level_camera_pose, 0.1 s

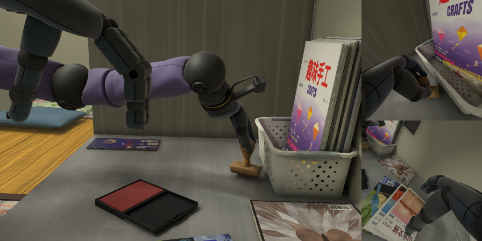R -86 62 270, 0 100 0, 100 0 -8, 83, tips 17 -11 104, 26 92 107, 7 92 107. L 138 218 647, 38 93 -3, -16 3 -99, 23, tips 18 -19 105, 26 -58 106, 7 -58 106. Camera 295, 0 26 97, 100 -1 0
R479516317500600500600500492083t500500500i500500500m500500500 L535554412538593497484503401023t500500500i500500500m500500500

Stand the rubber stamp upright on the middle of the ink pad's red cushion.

R479516318500600500600500492083 L533550411537593496481503402008t499484496i500511496m500506498
